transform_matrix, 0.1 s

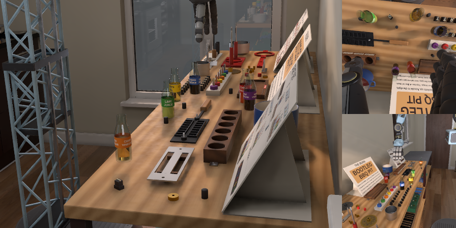R 606 -79 285, 0 0 -100, 0 100 0, 152, tips 0 -92 176, 30 90 178, 0 90 178, -30 90 178. Base. Camera 889 -1888 546, -21 93 -30, 98 21 -3
matrix: -1.000 0.000 0.000 0.606 0.000 1.000 -0.001 -0.079 0.000 -0.001 -1.000 0.285; gripper: 0.152; thumb: 0.000 -0.092 0.176; index: 0.030 0.090 0.178; middle: 0.000 0.090 0.178; ring: -0.030 0.090 0.178
base: 0.000 0.000 0.000

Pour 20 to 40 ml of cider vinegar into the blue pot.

matrix: -1.000 0.000 0.000 0.607 0.000 1.000 0.000 -0.080 0.000 0.000 -1.000 0.285
base: 0.002 0.000 -0.042
